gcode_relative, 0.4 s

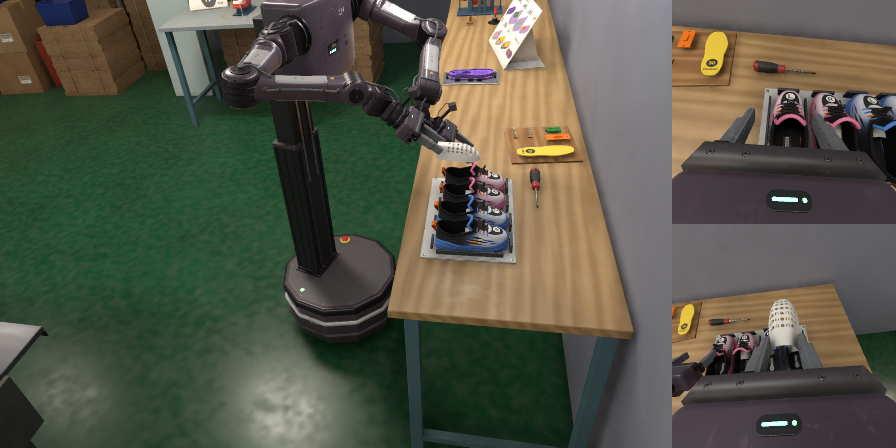R 589 -260 325, 77 21 -61, 26 -96 0, 38. L 575 25 142, 73 22 -65, 28 -96 0, 82. Base. Camera 1085 -1460 1061, -47 65 -60, 85 51 -12

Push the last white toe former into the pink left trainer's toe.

T1 G91 G1 X-26.8 Y75.2 Z-42.7 A-1.5 B7.0 C0.7 S35.1
T2 G91 G1 X-20.5 Y73.0 Z49.4 A0.0 B-1.3 C-7.0 S82.1
